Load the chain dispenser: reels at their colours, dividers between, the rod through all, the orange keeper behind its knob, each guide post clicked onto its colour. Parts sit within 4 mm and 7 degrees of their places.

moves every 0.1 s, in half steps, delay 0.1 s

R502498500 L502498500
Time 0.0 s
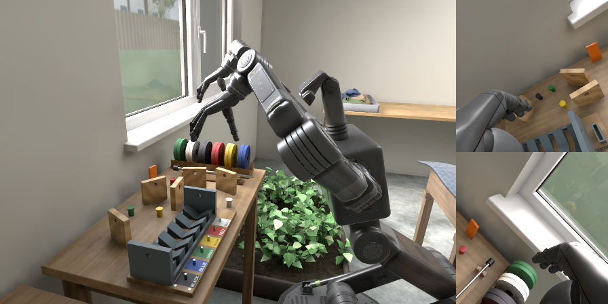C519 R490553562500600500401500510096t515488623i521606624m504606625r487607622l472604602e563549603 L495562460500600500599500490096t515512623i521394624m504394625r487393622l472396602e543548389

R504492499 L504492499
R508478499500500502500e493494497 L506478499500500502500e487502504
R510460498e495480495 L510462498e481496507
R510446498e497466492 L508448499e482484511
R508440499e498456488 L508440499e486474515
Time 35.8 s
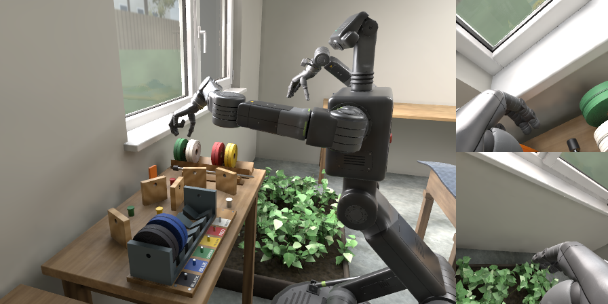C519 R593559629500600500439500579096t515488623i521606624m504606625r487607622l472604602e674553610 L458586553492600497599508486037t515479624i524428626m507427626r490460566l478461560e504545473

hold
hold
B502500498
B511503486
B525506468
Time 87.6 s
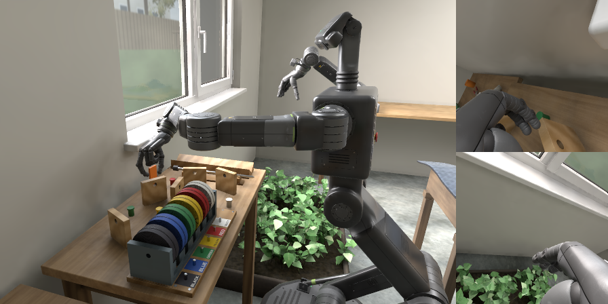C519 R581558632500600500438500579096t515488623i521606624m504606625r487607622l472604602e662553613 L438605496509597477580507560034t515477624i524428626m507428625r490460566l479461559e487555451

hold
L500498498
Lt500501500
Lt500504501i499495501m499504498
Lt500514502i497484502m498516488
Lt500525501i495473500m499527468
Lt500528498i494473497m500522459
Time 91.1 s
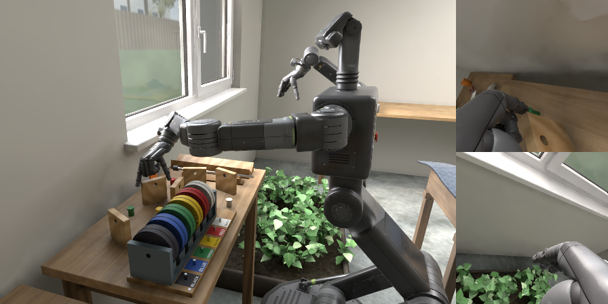C519 R581558632500600500438500579096t515488623i521606624m504606625r487607622l472604602e662553613 L439614496509597477580507560072t515512623i515395624m506457574r490460566l479461559e488560451

Lt500492501i500509501
Lt500499500i500504501
Lt500493501i500507502m500500499r500500499l500500499
Lt500485502i500512503m500500497r500500497l500500497
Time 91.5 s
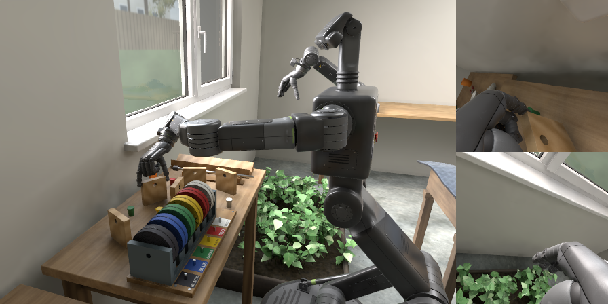C519 R581558632500600500438500579096t515488623i521606624m504606625r487607622l472604602e662553613 L439614496509597477580507560061t516505624i515400625m506457574r490460566l479461559e488560451

Lt500481502i500517503l501500497
Lt500482502m500500497r500500497
Lm500500497r500500497l501499498
Lm500500497l501499498
Lm501500497r500500497l500500498
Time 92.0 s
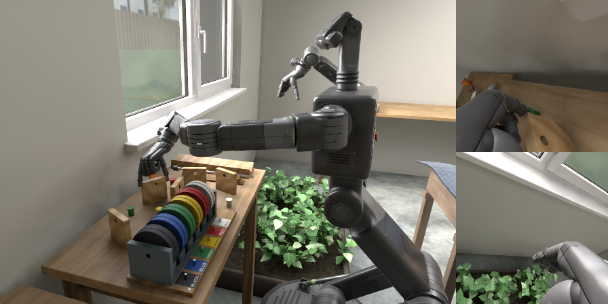C519 R581558632500600500438500579096t515488623i521606624m504606625r487607622l472604602e662553613 L439614496509597476580507560060t515503625i515401626m506457569r490460561l479460555e488560451

Lm501500497l500500498
Lm500500497r500499497l500500498
L500498498t501478501i501520503m500500497l500499498
L500496498t501472501i501526503m500499498
L500492498t501471500m500499498r499499499l500499499
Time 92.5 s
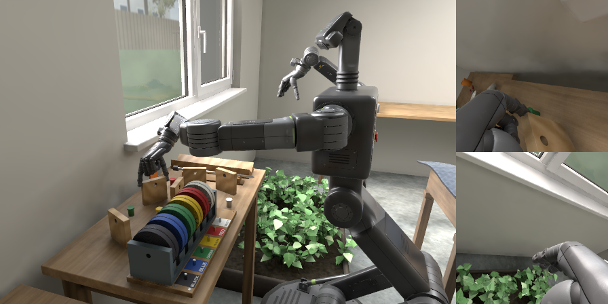C519 R581558632500600500438500579096t515488623i521606624m504606625r487607622l472604602e662553613 L439614496509597476580507560059t515503625i515401626m507457565r490459558l479459552e488560451

L502482498i501527502l500499499
L502472494500504500500m500499499r500499499
L501458478500512500500r500499499
L502450458500522500500i501525502
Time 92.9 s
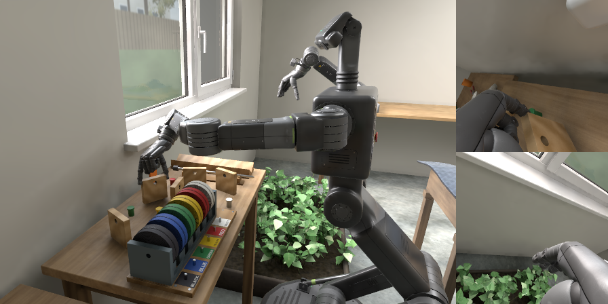C519 R581558632500600500438500579096t515488623i521606624m504606625r487607622l472604602e662553613 L439611496509597476580507559059t515503625i515403626m506455563r490458557l478458551e488559450

L504446438502530500500e499466408
L505450426500538500500e506466392
L505452420500542500500e514470387
L505454422500542500500e524476385
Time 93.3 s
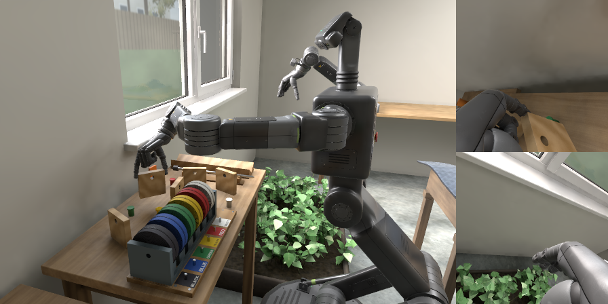C519 R581558632500600500438500578096t515488623i521606624m504606625r487607622l472604602e662553613 L439601484503597475591507540060t515503624i515403626m507455563r490458556l478458551e488552429

L505454422500542498500
L505452422500542498500
L505454420500542498500
L505452420502540500500
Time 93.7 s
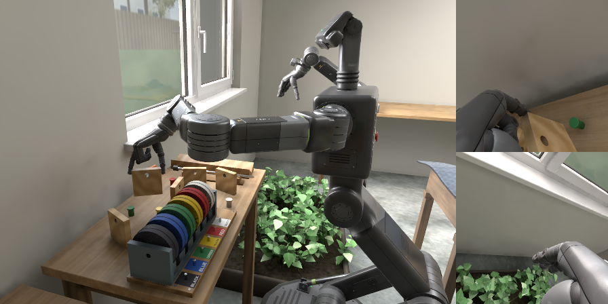C519 R581558632500600500438500578096t515488623i521606624m504606625r487607622l472604602e662552613 L440593471498597475598507516060t515503624i515403626m507455563r490458556l478458551e493549413

L505452420502540500500
L505452422500542500500
L503454422500542500500
L503454422500542500500
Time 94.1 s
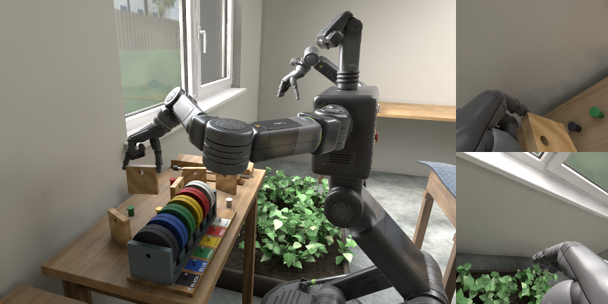C519 R581558632500600500438500579096t515488623i521606624m504606625r487607622l472604602e663552613 L440584456491597477599507489060t515503624i515403626m507455563r490458556l478458551e504548394

L503454422500540500500
L503458430500538500500
L502466444500530500500
L501476460500522500500
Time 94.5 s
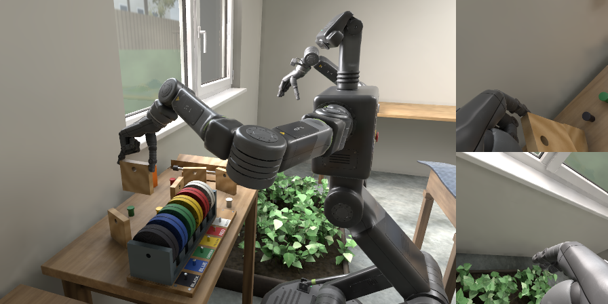C519 R581558631500600500438500579096t515488623i521606624m504606625r487607622l472604602e663552613 L441575440484597481591507460060t515503624i515403626m507455563r490458556l478458551e519549379

L499486478500512500500
hold
hold
hold
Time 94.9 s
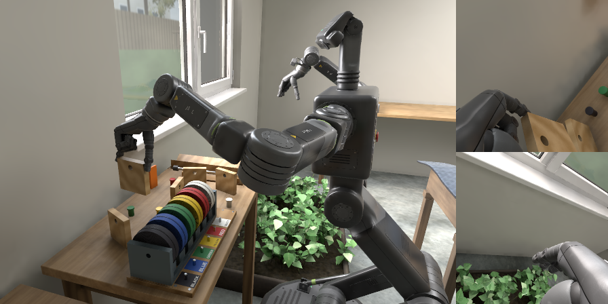C519 R581558631500600500438500579096t515488623i521606624m504606625r487607622l472604602e663552613 L441573436483597482588507453060t515503624i515403626m507455563r490458556l478458551e521549377

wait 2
L500500502
hold
L498500502
L498500502
hold
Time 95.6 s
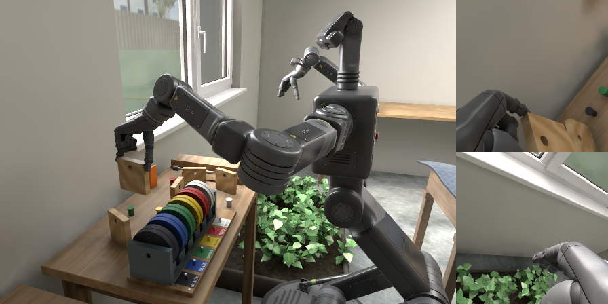C519 R581558631500600500438500579096t515488623i521606624m504606625r487607622l472604602e662552613 L441573436483597482588507453060t515503624i515403626m507455563r490458556l478458551e521549377

hold
B499500502
B495499513
B487498530
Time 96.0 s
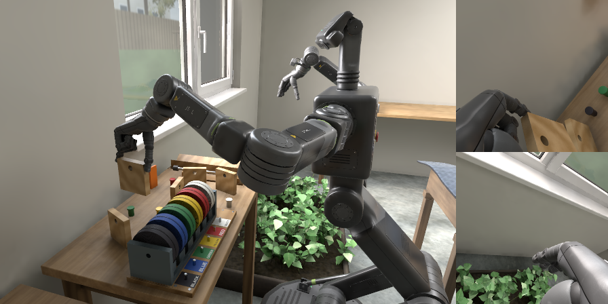C519 R581558631500600500438500578096t515488623i521606624m504606625r487607622l472604602e662552613 L441573436483597482588507454060t515503624i515403626m507455563r490458556l478458551e521549377

B480497545
B477496551
B480496546
B486497531
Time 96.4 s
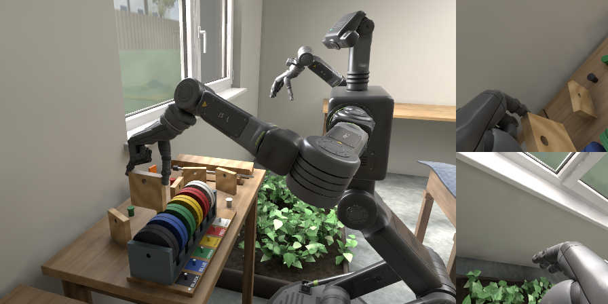C519 R571558625500600500428500569096t515488623i521606624m504606625r487607622l472604602e655553617 L458573412486597480594507466060t515503624i515403626m507455563r490458556l478458551e542549367

hold
hold
hold
Lt502470500i501524502
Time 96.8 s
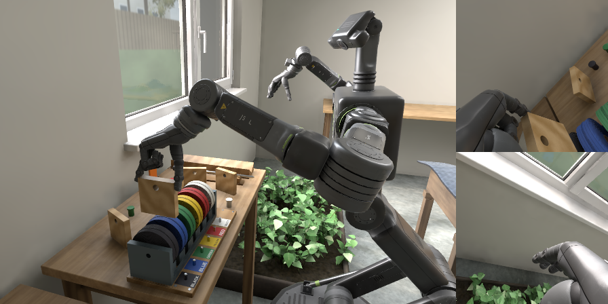C519 R567559624501600500426501567096t515488623i521606624m504606625r487607622l472604602e651552619 L462574408487597479595507469060t515503624i515403626m507455563r490458556l478458551e551549363

hold
hold
hold
hold
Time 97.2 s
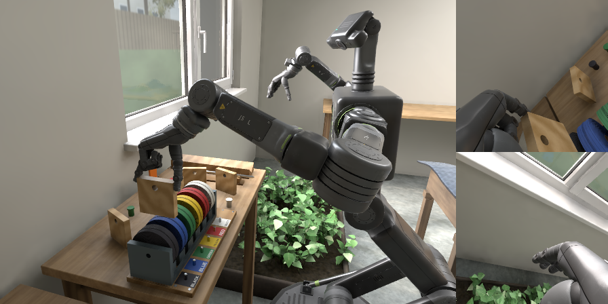C519 R568558623500600500426500567096t515488623i521606624m504606625r487607622l472604602e651552619 L463573407486597479595507469059t516503625i515402626m507455563r490458556l478458551e552549363

hold
Lt501471500l501502502
hold
hold
Lr500499499l501502502
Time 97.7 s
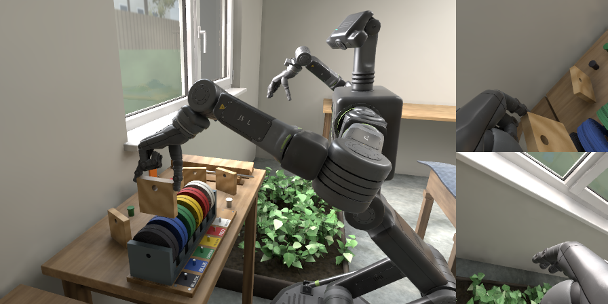C519 R568558623500600500426500567096t515488623i521606624m504606625r487607622l472604602e651552619 L463573407486597479595507469059t516503625i515402626m507455563r490458556l479460553e552549363

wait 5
L500506500
L500516502
L500522502498500500500
L500524502
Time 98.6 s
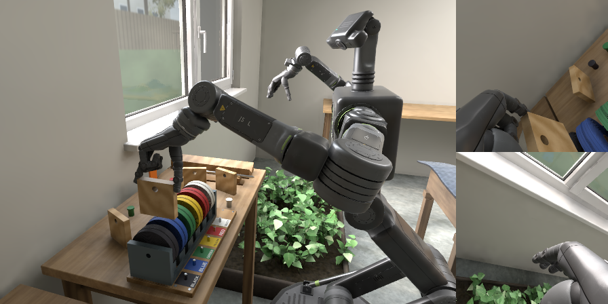C519 R568558623500600500426500567096t515488623i521606624m504606625r487607622l472604602e651552619 L463575407486597479595507469059t516502625i515402626m507455563r490457556l479462554e552549362

L500532500
L498542500
L498556500
L500568502
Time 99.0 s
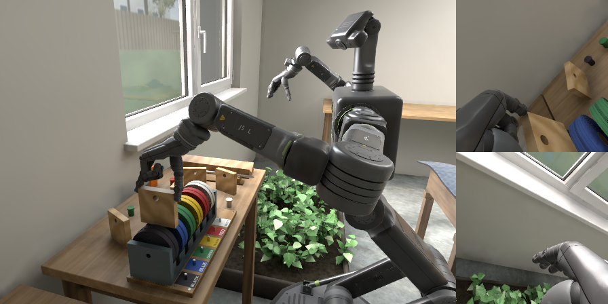C519 R568558623500600500426500567096t515488623i521606624m504606625r487607622l472604602e651552619 L463581407486597478595506469059t516502625i515402626m507455563r490457556l479462554e553550362

L500572500
L500566500
L500556500
L500544502
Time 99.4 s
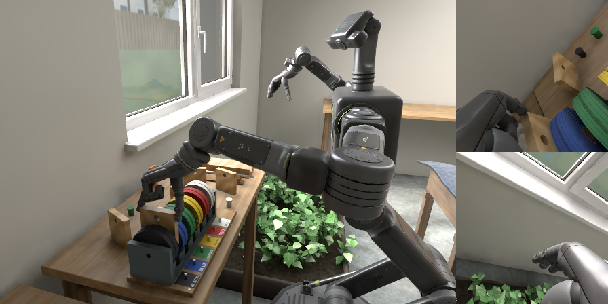C519 R568558623500600500426500567096t515488623i521606624m504606625r487607622l472604602e651552619 L463594407486597478595506469059t516502625i515402626m507455563r490457556l479462554e554551361

L498526502
hold
hold
L500498500
